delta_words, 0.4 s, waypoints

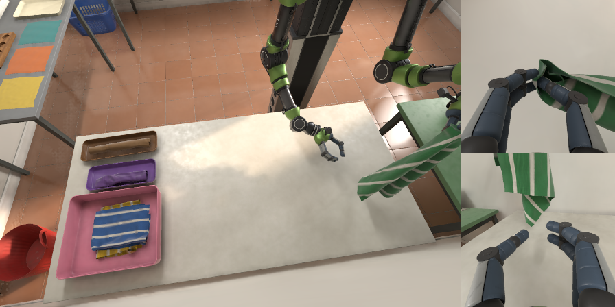R 485 921 436, 49 12 -86, -87 0 -49, 28, tips 0 -24 145, 12 22 146, -12 22 146. L 611 503 314, -58 -17 -79, -18 98 -8, 0, tips 0 5 142, 12 -7 145, -12 -7 145. Base. Camera 1057, -1 90 44, 100 1 0

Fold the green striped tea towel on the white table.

R close 1t500500500i500500500m500500500 L right 0t500491496i500509496m500510496 B500500500
